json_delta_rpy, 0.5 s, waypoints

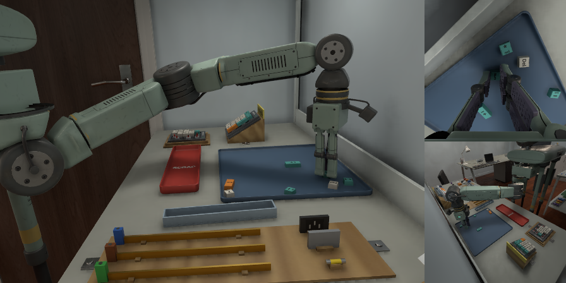R 848 22 28, 0 0 -100, -65 -76 0, 16. Base. Camera 561 -579 288, 5 96 -29, 100 -7 -6

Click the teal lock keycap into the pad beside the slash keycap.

{"arm": {"position": {"x": -3.8, "y": 2.3, "z": 20.0}, "rotation": {"roll": 0.0, "pitch": 0.0, "yaw": -0.4}, "grip": 0.00}, "base": {"forward": -0.2, "left": 0.0, "turn_left": 0.0}}
